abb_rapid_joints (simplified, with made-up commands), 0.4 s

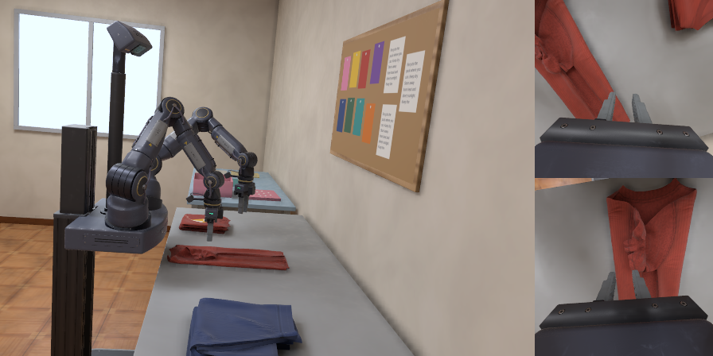R joints -70 63 -56 119 52 39 -17, 354 -47 112, 0 -1 -100, 0 100 -1, 30. L joints 18 43 35 97 130 -62 -169, 487 175 172, 0 0 -100, 49 87 0, 29. Torso joints 584. Base. Camera 371 -1739 642, 11 98 -16, 99 -9 10
T_ROB_R: MoveAbsJ [-70.2,63.0,-55.8,119.1,52.3,39.4,-17.3], v10, fine, tool0;
T_ROB_R: g_MoveTo 29.8;
T_ROB_L: MoveAbsJ [18.3,42.6,35.2,97.2,129.8,-61.8,-168.7], v10, fine, tool0;
T_ROB_L: g_MoveTo 29.4;
Set_torso [583.6];
Set_base [0.0,0.0,0.0];

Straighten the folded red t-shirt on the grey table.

T_ROB_R: MoveAbsJ [-70.4,63.9,-52.1,121.4,55.4,35.5,-18.0], v60, fine, tool0;
T_ROB_L: MoveAbsJ [18.2,42.7,35.1,97.1,129.8,-61.9,-168.7], v10, fine, tool0;
